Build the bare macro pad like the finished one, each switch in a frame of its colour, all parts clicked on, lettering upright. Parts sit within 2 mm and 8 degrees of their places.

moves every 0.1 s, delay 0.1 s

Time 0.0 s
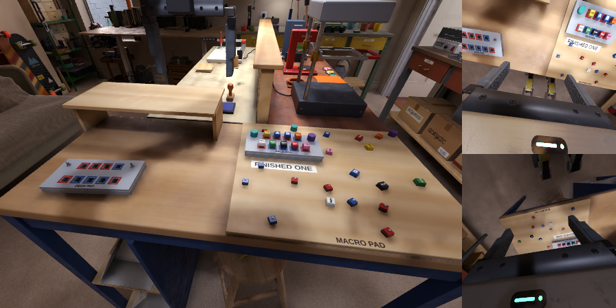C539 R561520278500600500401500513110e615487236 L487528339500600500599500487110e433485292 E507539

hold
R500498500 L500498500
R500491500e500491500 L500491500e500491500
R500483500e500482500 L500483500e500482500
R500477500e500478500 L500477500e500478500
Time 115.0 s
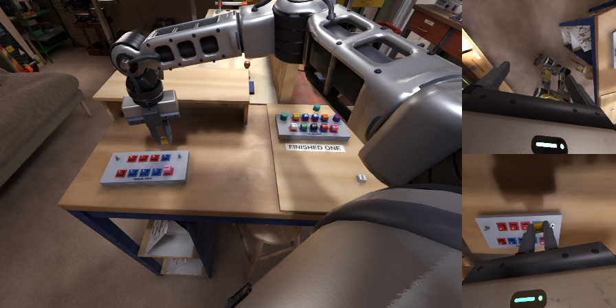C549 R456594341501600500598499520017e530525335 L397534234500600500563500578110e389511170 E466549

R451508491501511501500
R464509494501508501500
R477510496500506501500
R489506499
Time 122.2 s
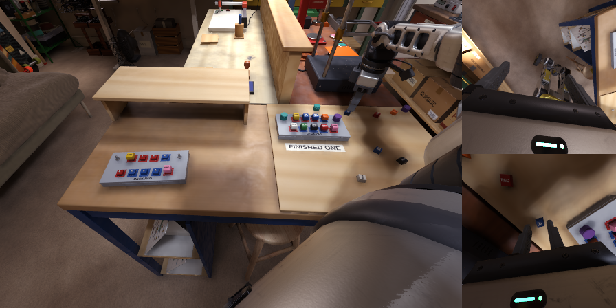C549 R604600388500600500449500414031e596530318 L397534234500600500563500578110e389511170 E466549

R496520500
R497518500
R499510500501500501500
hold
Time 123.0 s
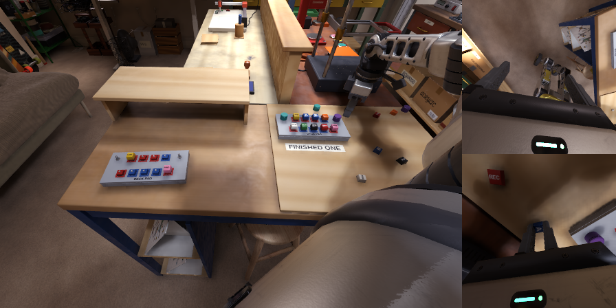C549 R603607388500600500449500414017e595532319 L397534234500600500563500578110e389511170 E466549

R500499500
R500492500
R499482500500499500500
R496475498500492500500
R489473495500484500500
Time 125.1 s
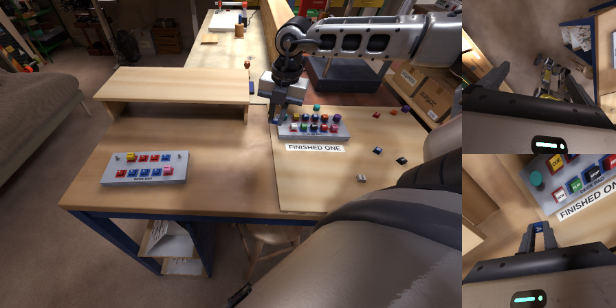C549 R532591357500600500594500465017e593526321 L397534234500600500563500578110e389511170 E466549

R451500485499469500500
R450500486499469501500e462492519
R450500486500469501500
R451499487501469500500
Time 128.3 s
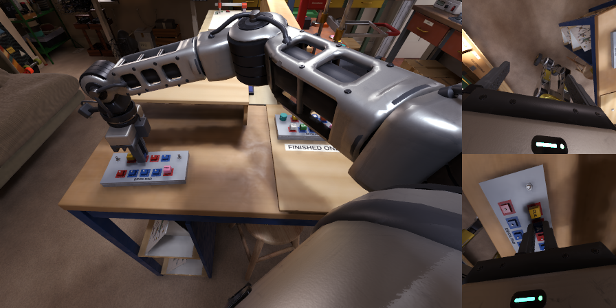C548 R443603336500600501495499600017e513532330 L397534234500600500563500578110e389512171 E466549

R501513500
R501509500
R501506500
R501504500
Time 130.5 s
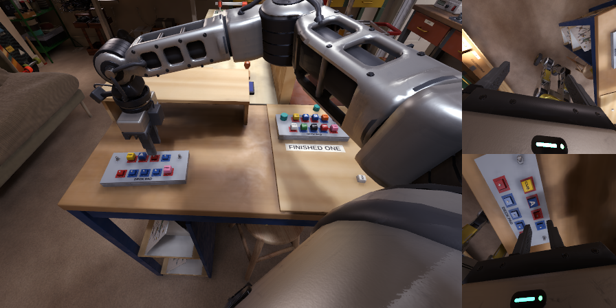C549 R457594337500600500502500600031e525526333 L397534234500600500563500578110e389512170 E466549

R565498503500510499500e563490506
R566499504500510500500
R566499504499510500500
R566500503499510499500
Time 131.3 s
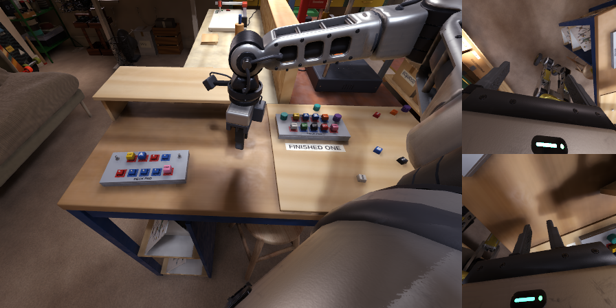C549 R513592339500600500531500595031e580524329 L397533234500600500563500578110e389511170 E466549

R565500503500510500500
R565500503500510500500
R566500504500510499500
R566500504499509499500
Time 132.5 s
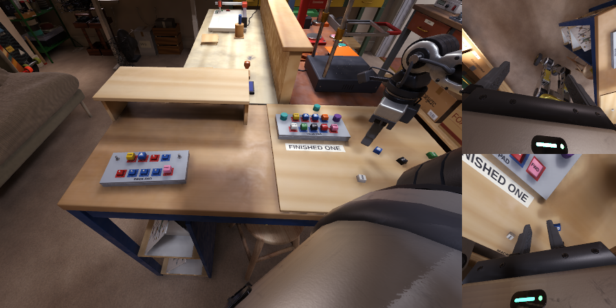C549 R597595343500600500568500573031e620540275 L397534234500600500563500578110e389511170 E466549

R529514502501505499500
R516512502501503499500
hold
hold
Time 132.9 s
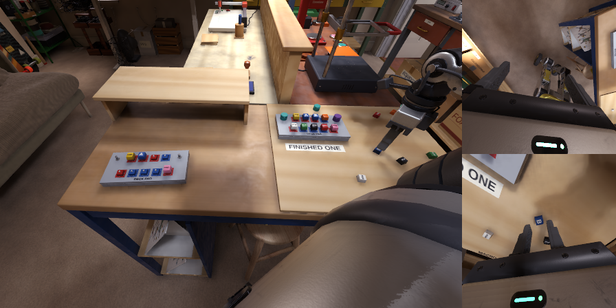C549 R609600344500600500573500569031e620540272 L397534234500600500563500578110e389511170 E466549

hold
R500500500
R500502500
R499511500499500500500
R499520501499499500500e499503504
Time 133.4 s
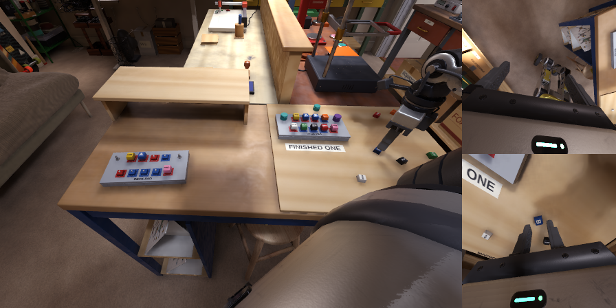C549 R609600344500600501573499569031e620540272 L397534234500600500563500578110e389511170 E466549

R499518501e499504503
R499510501e499504502
R499504500e500500500
R500501500500500500477e500499500
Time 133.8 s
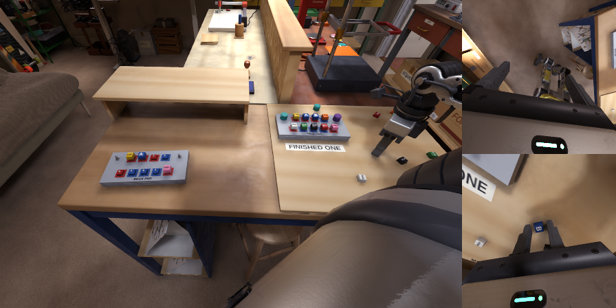C549 R608607344500600500572500569031e620541274 L397533234500600500563500578110e389511170 E466549

hold
hold
hold
R500500500
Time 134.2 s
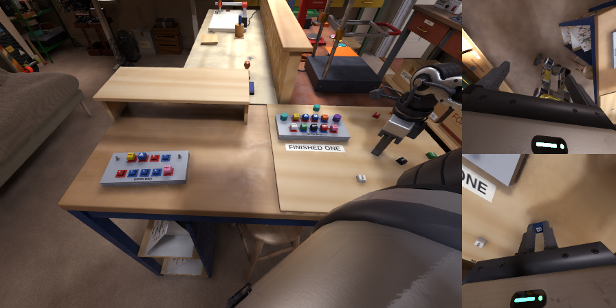C549 R608607344500600500572500569017e620541274 L397534234500600500563500578110e389511170 E466549

R500492500
R498483500
R488477500500498500500
R475477500500495500500
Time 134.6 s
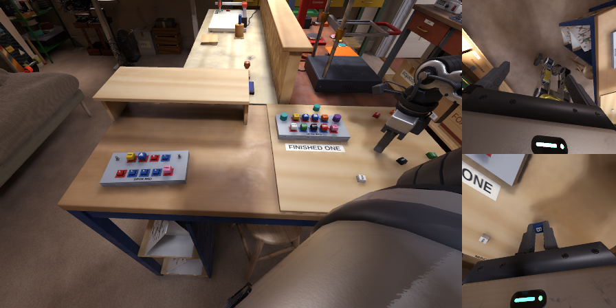C549 R607602344500600500572500569017e620541273 L397534234500600500563500578110e389511170 E466549

R458480500500492500500e498500511
R445484500500491500500e497499517
R439489500500491500500e495495525
R438493500499491501500e493493530
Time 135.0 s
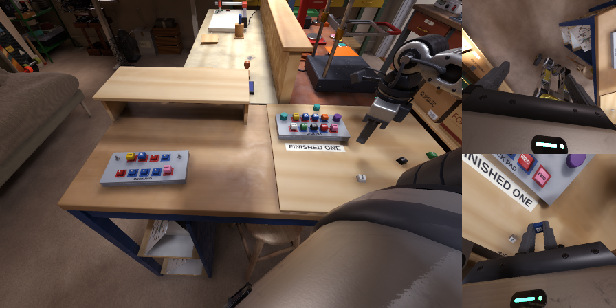C549 R588594344501600500563499577017e619539278 L397534234500600500563500578110e389511170 E466549

R437497499499490501500e489492536
R436499499500490501500
R437500499500491501500
R437500498500491501500
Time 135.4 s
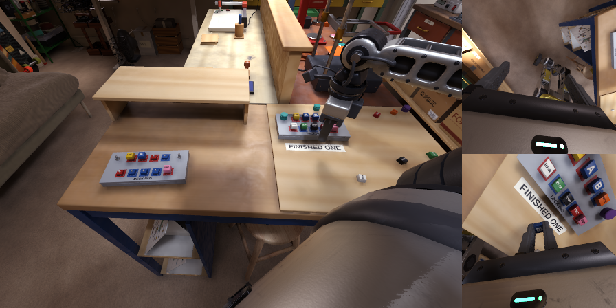C549 R561593344500600500551500586017e615535293 L397533234500600500563500578110e389511170 E466549

R437500498500491500500
R437500498500490500500
R437500498500490501500e457484543
R438500497500491501500e451484540
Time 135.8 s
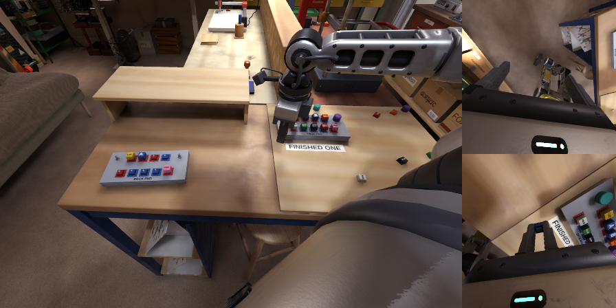C549 R533593343501600499539500592017e601529313 L397533234500600500563500578110e389511170 E466549

R438499496500491501500
R437499496500490501500
R437500496500490501500
R437500495500491500500
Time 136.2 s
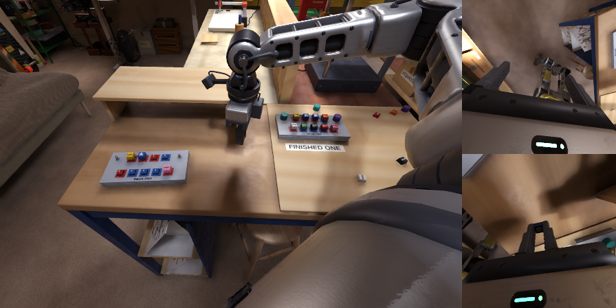C549 R506593342500600499525501597017e579523329 L397534234500600500563500578110e389511170 E466549

R437500494501491500500e439494514
R437501494501490501500
R437502495500490501500
R439504494500491501500
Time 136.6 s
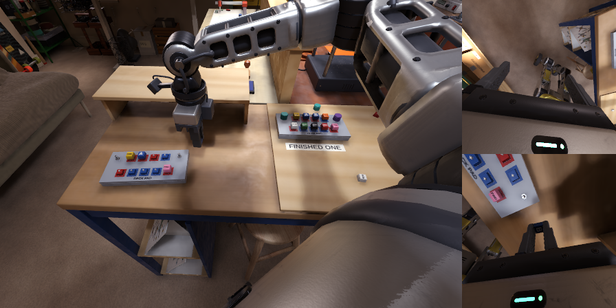C549 R479593339501600500511500599017e552521336 L397533234500600500563500578110e389511170 E466549

R443506494500491501500
R450507495500492501500
R464510497501494500500
R477510498501496500500
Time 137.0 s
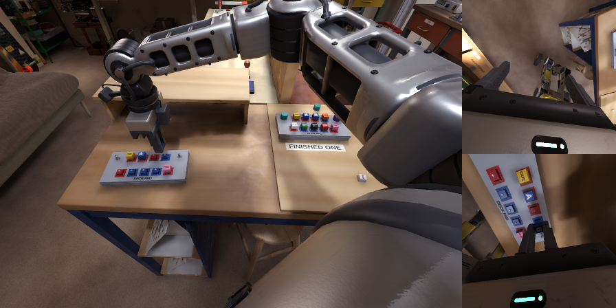C549 R455595337500600499499501600017e528525334 L397533234500600500563500578110e389511170 E466549

R489506500
hold
hold
R501500500
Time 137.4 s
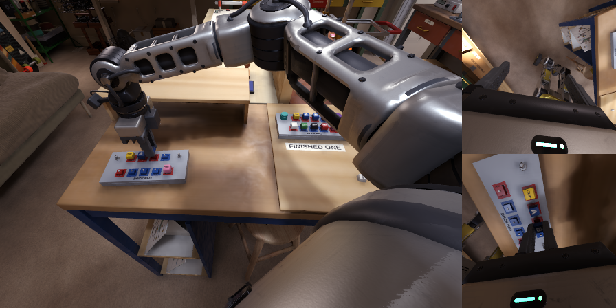C549 R451598337500600500496500600017e521527332 L397533234500600500563500578110e389511170 E466549

hold
hold
R500503499
R500507498
R500508498
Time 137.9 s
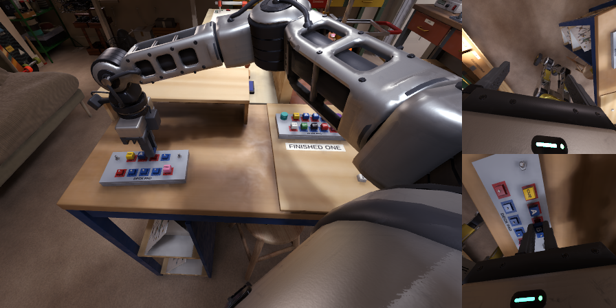C549 R451598336500600500497500600017e521527332 L397533234500600500563500578110e389511170 E466549

R500508500
R500510500
R500512500
R500514500
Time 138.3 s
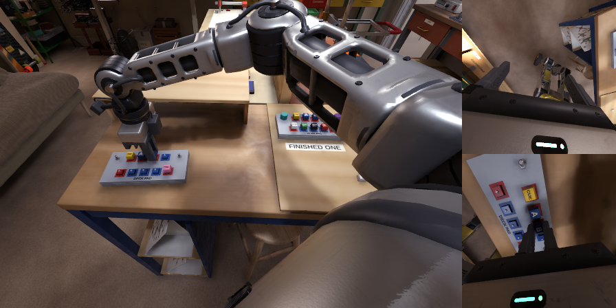C549 R451601336500600500497500600017e520529332 L397533234500600500563500578110e389511170 E466549

R500517500
hold
hold
R500512500
R500508500
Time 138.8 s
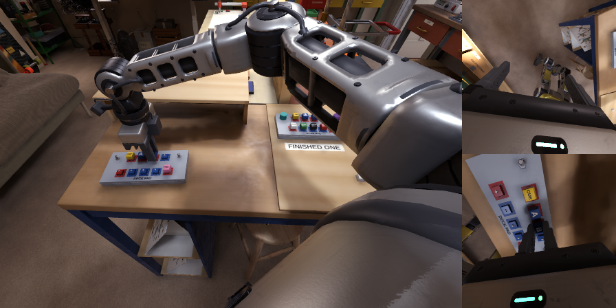C548 R450602337500600500497500600017e520529333 L397533234500600500563500578110e389511171 E466549

R500505500
R500503500
hold
hold
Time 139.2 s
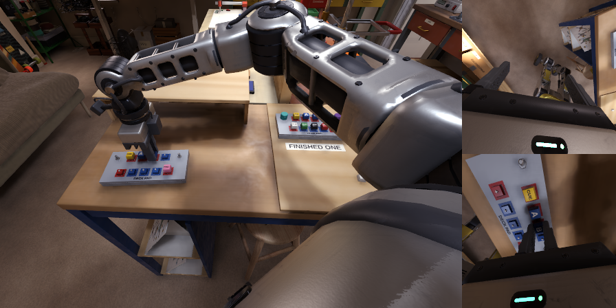C549 R451601336500600500497500600017e521529332 L397533234500600500563500578110e389511170 E466549

R500501500
R500499500
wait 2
R500499500500500501510
hold
R500499500
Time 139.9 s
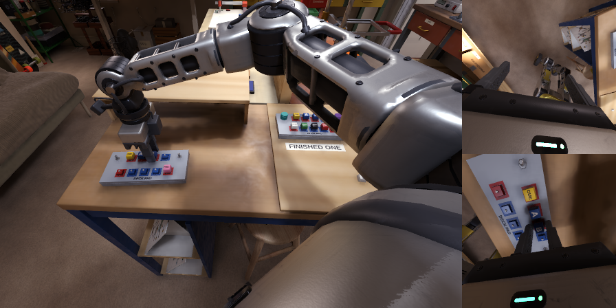C549 R451601336499600500497500600027e521529332 L397533234500600500563500578110e389511170 E466549

hold
R500498500
R500489500
R503480500500499500504
R516481503500495500500
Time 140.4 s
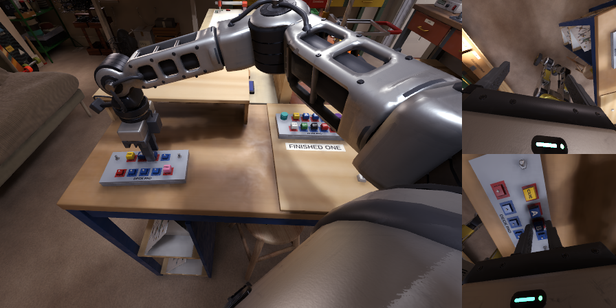C549 R451599336500600500496500600027e521528332 L397533234500600500563500578110e389511170 E466549

R533488506500491499500e532489509
R550494508500486500500e546489510
R560496509500483500500
R565498508499482500500
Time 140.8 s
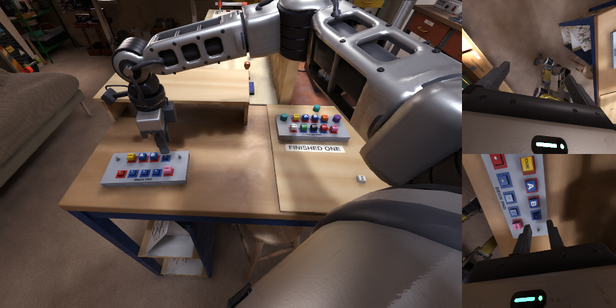C549 R464594338500600500483500599031e535523336 L397534234500600500563500578110e389511170 E466549

R566497508500482500500
R567499505500482499500
R566500503500482499500
R566501501500482499500
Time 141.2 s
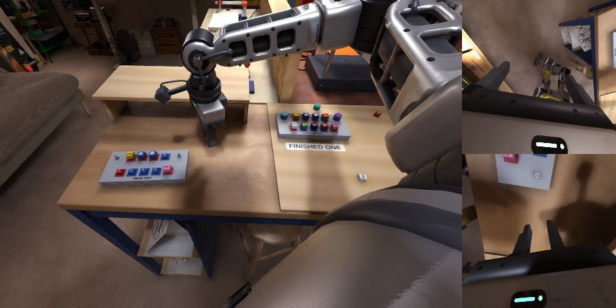C549 R492592341499600500458499591031e563522335 L397533234500600500563500578110e389511170 E466549

R567501498500482499500e563504472
R567500494500482499500
R566500491499482499500
R565501489499482499500
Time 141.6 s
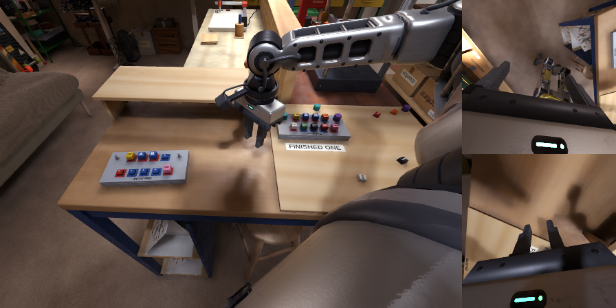C549 R521592340499600500435499576031e591525322 L397533234500600500563500578110e389511170 E466549

R565500486500482499500
R565501483500482499500
R564502481500482500500
R563504479500482499500
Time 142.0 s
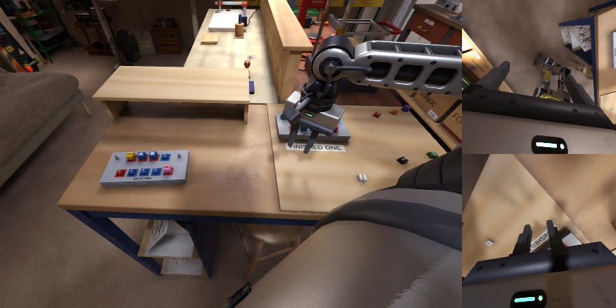C549 R549593333499600500417500555031e612534298 L397533234500600500563500578110e389511170 E466549

R562506478500482499500e518513429
R557509478500484499500e509509436
R550512480500486499500e503505446
R536513486500488499500
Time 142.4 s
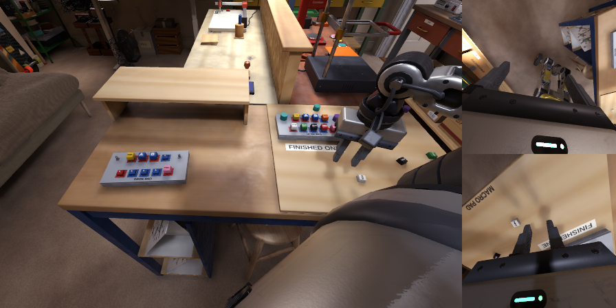C549 R575596324499600500405499532031e621540268 L397534234500600500563500578110e389511170 E466549

R522513492500492499500
R511509496499496499500
hold
hold
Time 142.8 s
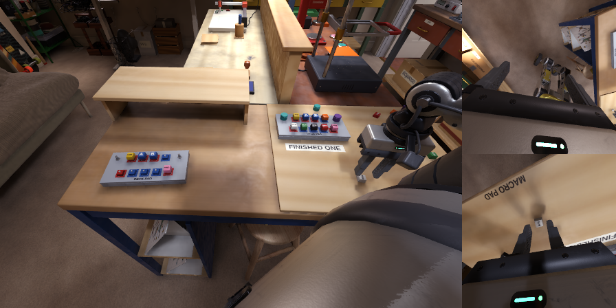C549 R586600319500600500402500520031e621539256 L397534234500600500563500578110e389511170 E466549

hold
R499510501
R499518502
R500516501e500503502
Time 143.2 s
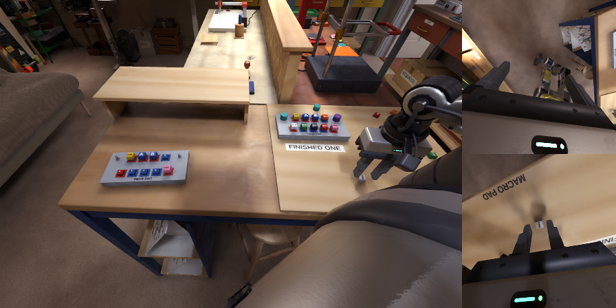C549 R586603320500600499402500520031e621539257 L397534234500600500563500578110e389511170 E466549

R500509500
R500504500
R500501501501499500477
hold
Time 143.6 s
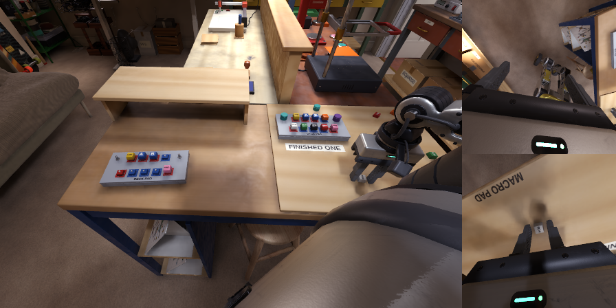C549 R586607320500600500402500520028e621540258 L397534234500600500563500578110e389511170 E466549

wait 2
R500499500
R500491500
R498483500500501500500
R489478505500504500500e500501509
